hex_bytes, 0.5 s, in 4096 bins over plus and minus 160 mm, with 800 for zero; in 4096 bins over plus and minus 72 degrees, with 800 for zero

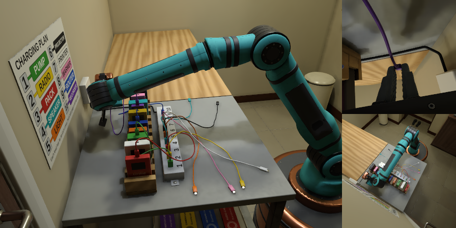R -276 538 954, -13 61 78, -99 0 -16, 11. Base. Camera 1399, -2 53 85, 100 4 0

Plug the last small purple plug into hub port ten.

56E41752D7EBB4B83EFFF800800800
